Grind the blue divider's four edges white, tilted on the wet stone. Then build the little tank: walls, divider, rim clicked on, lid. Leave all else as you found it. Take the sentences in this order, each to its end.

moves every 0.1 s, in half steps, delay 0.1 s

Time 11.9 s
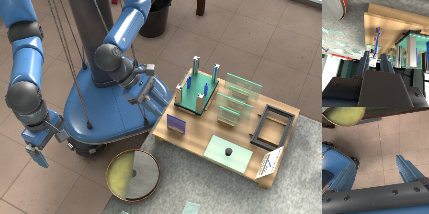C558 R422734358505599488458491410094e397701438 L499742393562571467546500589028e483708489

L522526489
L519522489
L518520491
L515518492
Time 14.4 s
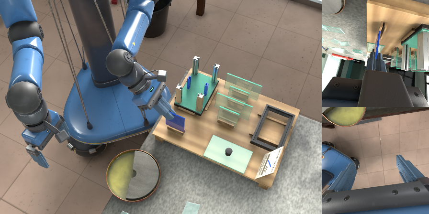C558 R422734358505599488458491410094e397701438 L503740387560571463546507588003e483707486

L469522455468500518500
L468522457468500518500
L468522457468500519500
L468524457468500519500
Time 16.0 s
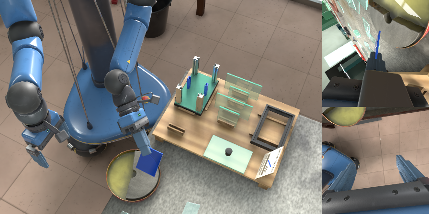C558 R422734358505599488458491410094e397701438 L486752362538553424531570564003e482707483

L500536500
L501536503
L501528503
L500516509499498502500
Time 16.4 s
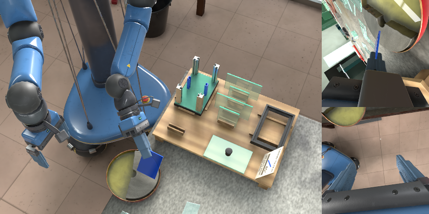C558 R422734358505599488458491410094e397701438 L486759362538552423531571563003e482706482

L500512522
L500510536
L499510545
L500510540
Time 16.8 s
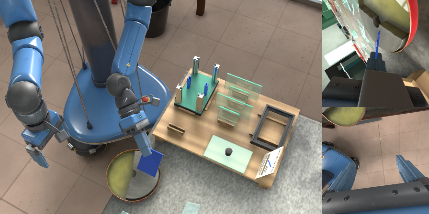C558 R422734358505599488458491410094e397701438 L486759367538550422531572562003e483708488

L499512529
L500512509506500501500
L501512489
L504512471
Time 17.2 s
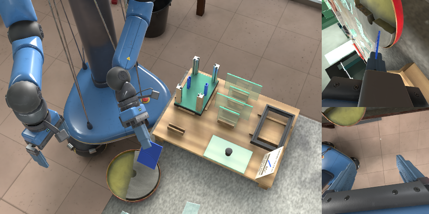C558 R422734359505599488458491410094e397701438 L486760371538550422531572562003e483708490

L503514459
L503514463
L503514477
L502514496
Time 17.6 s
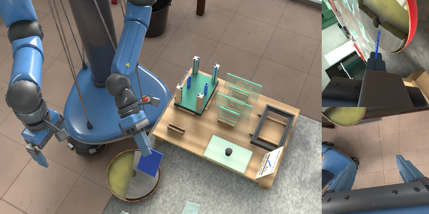C558 R422734358505599488458491410094e397701438 L486760363538550422531572562003e481706482

L502512514
L501512534
L499514546
L499514542
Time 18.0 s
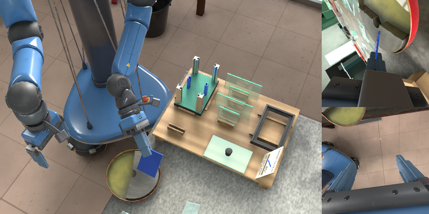C558 R422734358505599488458491410094e397701438 L486760367538550422531573561003e483708488

L501512532
L502512510
L503514490
L504514471
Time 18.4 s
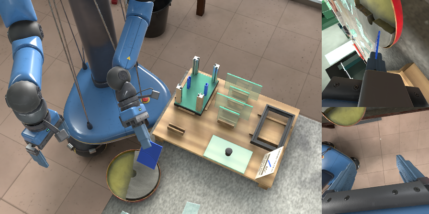C558 R422734359505599488458491410094e397701438 L485760371538550422531572562003e483708490

L503514459
L504514462
L504514475
L502514496
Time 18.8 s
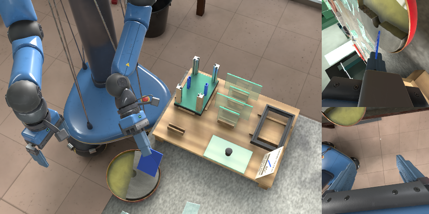C558 R422734358505599488458491410094e397701438 L486760363538550422531572562003e481706482

L501514516
L501514534
L500514547
L499514545
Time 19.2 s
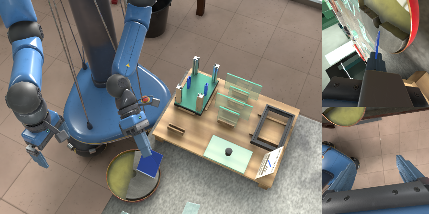C558 R422734358505599488458491410094e397701438 L486760368538549422531573561003e483708488

L500514531
L502514510
L503514490
L504516471
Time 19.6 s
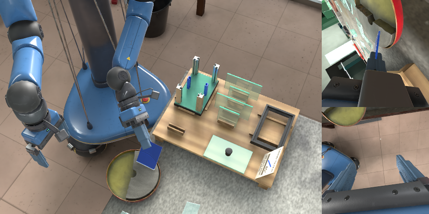C558 R422734359505599488458491410094e397701438 L485760371538550422531573561003e483708490

L505516460
L505516464
L504514475
L503514495
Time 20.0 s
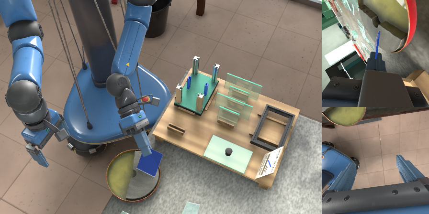C558 R421734359505599488458491410094e397701438 L486760364538550422531572562003e482706483

L502514514
L501514534
L499514546
L500514543
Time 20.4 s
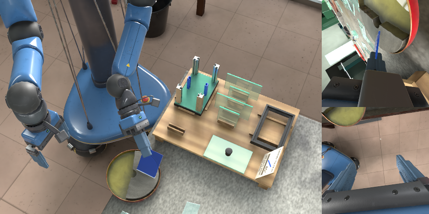C558 R422734358505599488458491410094e397701438 L486760366538549422531573561003e483708488

L501514534
L501514521
hold
hold
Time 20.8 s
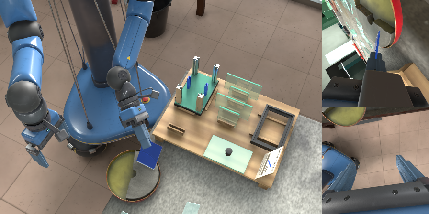C558 R422734358505599488458491410094e397701438 L485760371538550422531573561003e483709491

L503496504504500502500
L500480500500498504500
L494476490494494512500
L490484484490488520500
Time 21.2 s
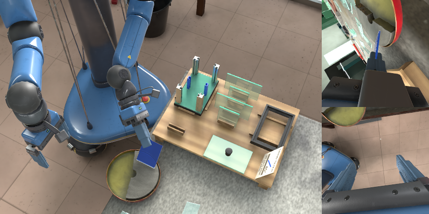C558 R422734358505599488458491410094e397701438 L485757371537550422528574561003e483709492

L488492480489486526500
L486496479489486530500
L487498477489486530500
L488498480489486530500
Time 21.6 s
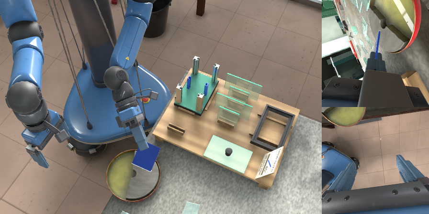C558 R422734358505599488458491410094e397701438 L482756367535551422506582557003e482708487

L488498480489486530500
L488498480489486530500
L489496478489484530500
L489496478489484530500
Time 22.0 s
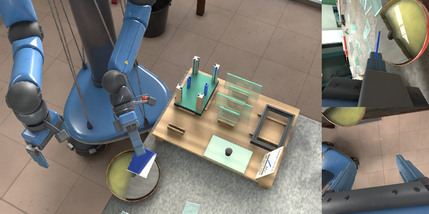C558 R422734358505599488458491410094e397701438 L480755362532552421480585548003e481706483

L486498479489486530500
L486498479487486529500
L488496480487486529500
L488498480490486529500
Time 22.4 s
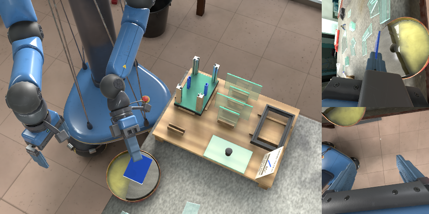C558 R422734358505599488458491410094e397701438 L477755357529552420456582537003e480705479

L489496478490486529500
L489496481491488527500
L491496486492490520500
L495500493495494513500
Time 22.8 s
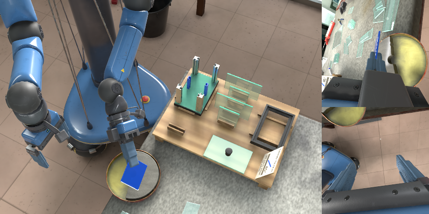C558 R422734358505599488458491410094e397701438 L475754353527552419436573526003e479703475

hold
L500498500
hold
hold
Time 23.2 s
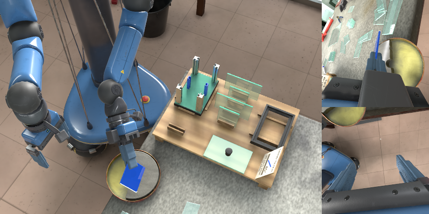C558 R422734358505599488458491410094e397701438 L474754352526552419433570524003e479703475

L500504500
L500522500
L498540499
L498540499
L499530502
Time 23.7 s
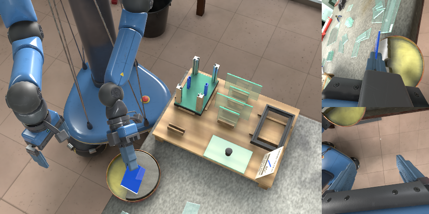C558 R422734358505599488458491410094e397701438 L474760352526552418433571523003e478702472

L502518510
L506516523
L511512535
L516512544506498501500
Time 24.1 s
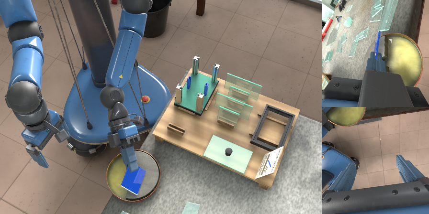C558 R421734358505599488458491410094e397701438 L474762354526549417434572522003e479704476

L516514540
L512514529
L506514510
L497514492
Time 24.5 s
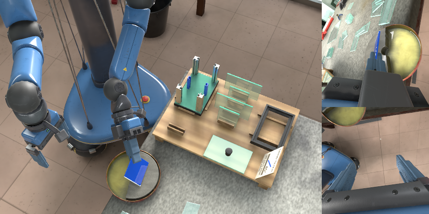C558 R422734358505599488458491410094e397701438 L476762360526549417434572522003e481706481

L493514474
L489514461
L490514463
L492514476
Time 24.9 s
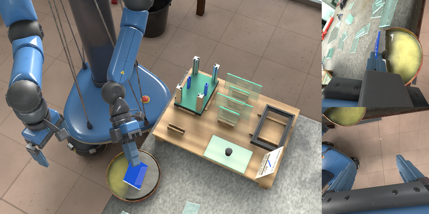C558 R422734359505599488458491410094e397701438 L475762354527549417434572521003e478702473

L499514497
L505514516
L510514532
L516514544
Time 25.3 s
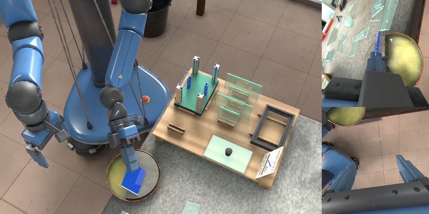C558 R421734358505599488458491410094e397701438 L474762354526549417434572522003e479704475

L515514541
L511514531
L505514512
L500516491
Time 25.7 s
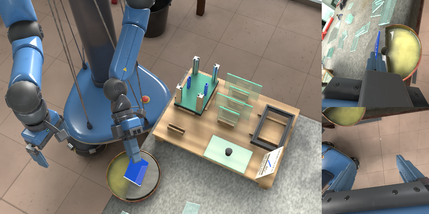C558 R422734358505599488458491410094e397701438 L476762360526549417434572522003e481706481

L493516474
L488514462
L490514463
L493514474
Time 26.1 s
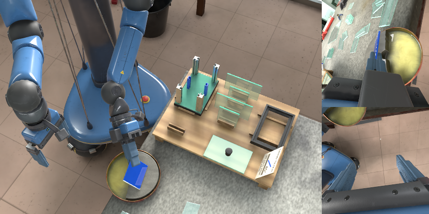C558 R422734359505599488458491410094e397701438 L475762355527549417434572521003e478703473

L499516497
L505514516
L512514533
L515516546
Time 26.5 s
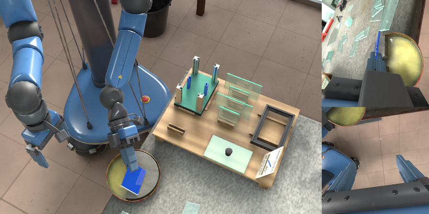C558 R421734358505599488458491410094e397701438 L474762354526549417434572522003e479704475

L514516543
L511516531
L506516510
L500516491
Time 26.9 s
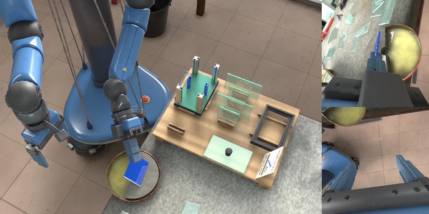C558 R421734359505599488458491410094e397701438 L476762360526549417434572522003e480706481

L493516474
L491516461
L490516463
L492516476
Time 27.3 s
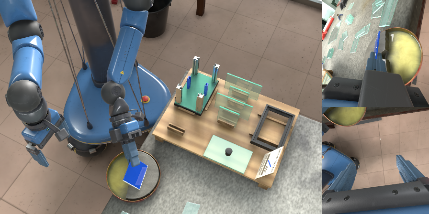C558 R422734359505599488458491410094e397701438 L475762354527549417434572521003e478702473

L499516497
L505516516
L510516532
L516516544
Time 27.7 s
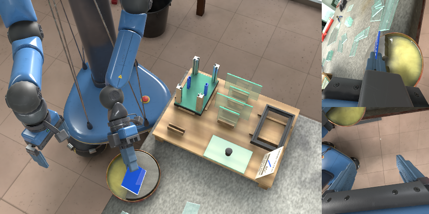C558 R421734358505599488458491410094e397701438 L474762354526549417434572522003e479704475

L516516544
L513516531
L506516510
L500516491
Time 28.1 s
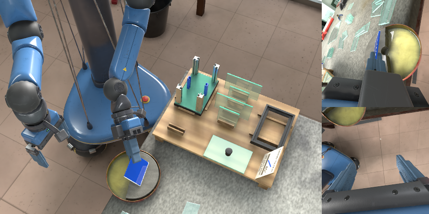C558 R421734359505599488458491410094e397701438 L476762360526549417434572522003e480706481

L493516474
L489516461
L490516463
L493514474
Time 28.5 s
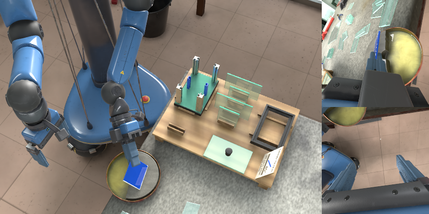C558 R422734359505599488458491410094e397701438 L475762355527549417434572521003e478702473

L495514488
hold
hold
hold
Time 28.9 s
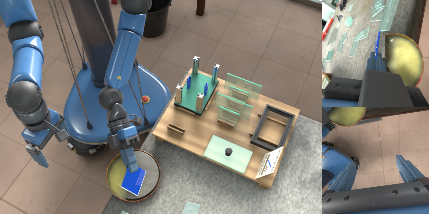C558 R422734359505599488458491410094e397701438 L474762352527549417434572521003e477702471

R503500499498496495460 L500496500504500502500
R508496502495490488460 L501478503502502501500
R512492506491484482460 L505460512500512504500
R515490510490482477460 L510450525502522510500
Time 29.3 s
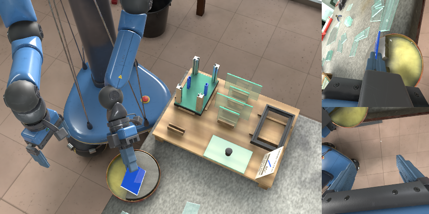C558 R423733358512598486462491408084e395703440 L474759352525551417434571523003e480704476

R516488513489480474460 L511446535503528513500
R516486513489478474466 L509448536502530514500
R516488513489478474500 L502456530502532514500
R517490511489478474500 L497460528502532514500
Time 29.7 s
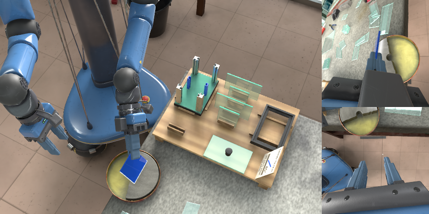C558 R426731361533593481475489404028e391705446 L476748360502554416433563539003e486708489

R517490511489478474500 L493464528502534514500
R517488511489478474500 L491466527501534516500
R516488513490478472500 L489466526499532515500
R516486513490478472500 L487468525497532514500
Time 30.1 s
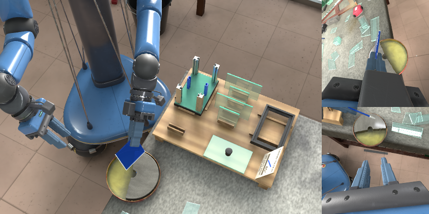C558 R430728364554582481489484402028e388707450 L475740366475553419438556555003e488709494

R515486514489480474500 L488470523496532516500
R515486514489480474500 L489470521494532517500
R516486513489478474500 L489470521492532516500
R513488514489478474500 L489472521492532516500
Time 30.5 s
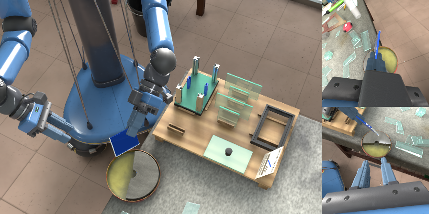C558 R433725367572568485501477403028e386707452 L472733371450545426447551567003e490709493

R514486516489478474500 L489472521492532516500
R514486516489478474500 L491472522490530515500
R514486516489478474500 L493472521488530514500
R512484515489478474500 L493472521486530515500
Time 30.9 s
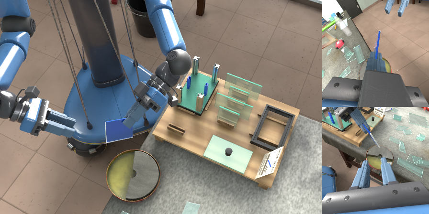C558 R437722370586551493512467406028e385707453 L470727376429533438458551575003e493708490

R512484515489478474500 L496472521486528515500
R512486515489478474500 L497476523486528515500
R511484517489478474500 L499476524483528516500
R511484517490478475500 L502476523483526516500
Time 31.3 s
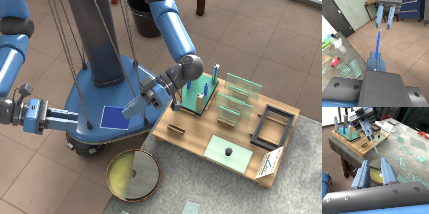C558 R439719373595532504519455413028e385707450 L469721381414518452469556577003e496707484

R510486516490478475500 L504476522481524515500
R510484516489478474500 L504480522482522513500
R511484517489478474500 L502484517488518510500
R517486520489480474500 L502490510492512507500
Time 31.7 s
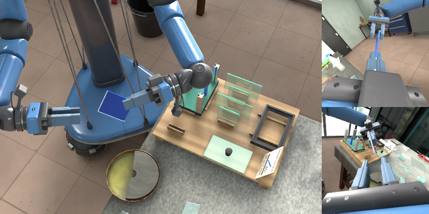C558 R442715377597514519523444420028e385705445 L470717386406503466475563574003e499705479

R531488523491482478500 L502494505
R545490526493486483500
R551494524496492491500
R548498520
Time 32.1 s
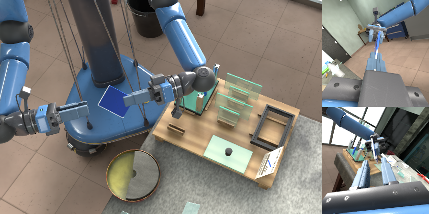C558 R449713382595501530523436427028e388705444 L471716387405500470477565573003e499705479

R542498515
R535500511
R529500508
R525500508
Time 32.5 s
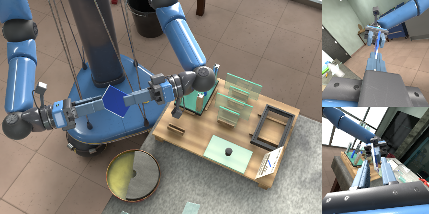C558 R458713385595501530523436427028e390705446 L471716387405500470477565573003e499705479

R515500506
hold
hold
hold
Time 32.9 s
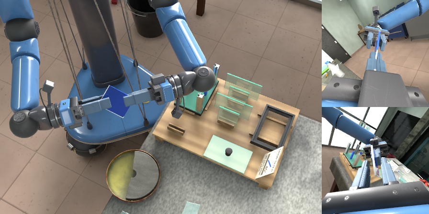C558 R461713386595501530523436427028e391705446 L471716387405500470477565573003e499705479

hold
R500498500500500500472
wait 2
R499500502
hold
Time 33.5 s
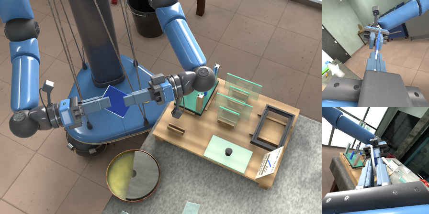C558 R461713386595501530523436427007e391705446 L471716387405500470477565573003e499705479

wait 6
R500500500500500500510
R500500500500500500508
hold
hold
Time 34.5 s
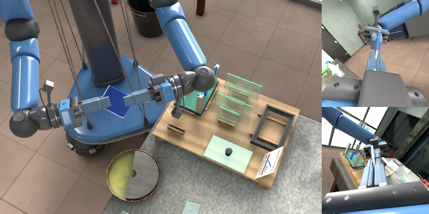C558 R461713386595500530523436427016e391705446 L471716387405500470477564573003e499705479

hold
hold
R496500498
R494502495501498498500
R494502495
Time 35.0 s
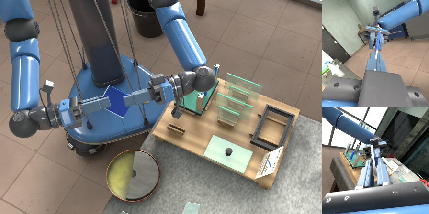C558 R461713386595500530523436427014e391705445 L471716387405500470477565573003e499705479

hold
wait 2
R499500502500500500486
hold
hold
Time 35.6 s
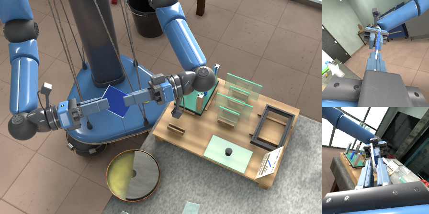C558 R460713385595500531524436427014e391705445 L471716387405500470477565573003e499705479

hold
hold
hold
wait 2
L500500500500500500521
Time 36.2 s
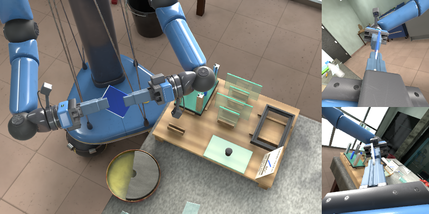C558 R460714385595500531524436427003e391705445 L471716387405499470476564573003e499705479

hold
hold
R500498500
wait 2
L511500505
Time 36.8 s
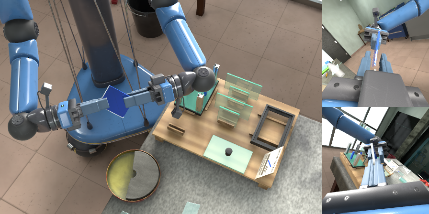C558 R460713385595500531524436427003e391705445 L471716386405499470476564573024e499705479

L530500511
L552502518502498496500
L566504520505496491500
R502504496498502504500 L558508519506492483500
